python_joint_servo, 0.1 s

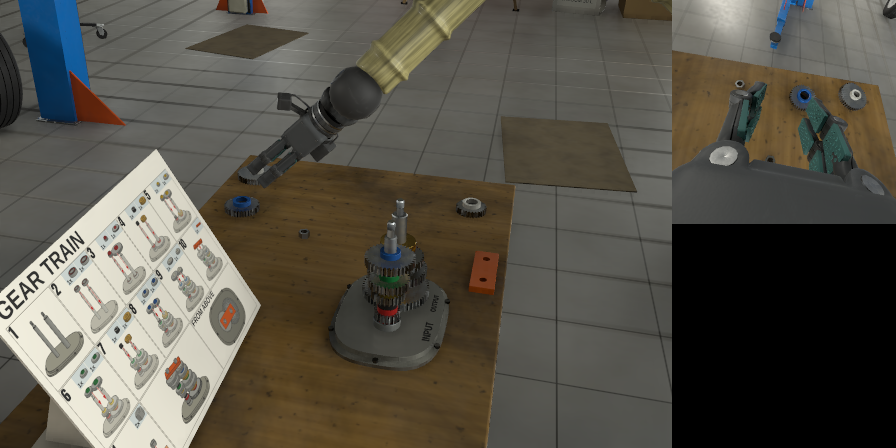R joints 137 14 6 93 -96 -25 -79, 959 -366 140, 65 -31 -70, -44 -90 -1, 54. Torso joints 510. Base. Camera 885 859 688, -3 -88 -48, -100 3 1
arm.servo_j([2.398, 0.242, 0.109, 1.615, -1.671, -0.432, -1.381])
arm.gripper.move(0.054)
torso.move(0.510)
base.move(0.000, 0.000, 0.000)

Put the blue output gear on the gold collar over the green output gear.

arm.servo_j([2.325, 0.279, 0.095, 1.518, -1.668, -0.399, -1.430])
